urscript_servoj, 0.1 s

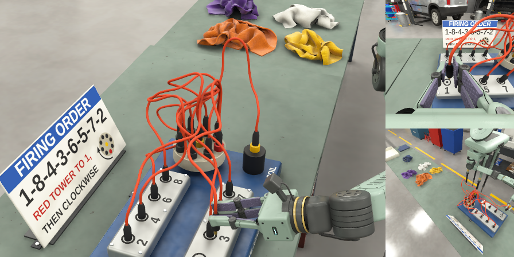R joints -110 85 61 43 52 76 66, 435 710 200, 93 7 -36, 8 -100 1, 15. Torso joints 617. Base. Camera 154 1399 911, 36 -74 -57, -90 -44 0
servoj([-1.9278, 1.4888, 1.0573, 0.7531, 0.9153, 1.3236, 1.1545])
rq_move(223)
set_torso([0.617])
set_base([0.000, 0.000, 0.0000])

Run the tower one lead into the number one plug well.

servoj([-1.8965, 1.4296, 1.0616, 0.7339, 0.9302, 1.2712, 1.2083])
rq_move(255)
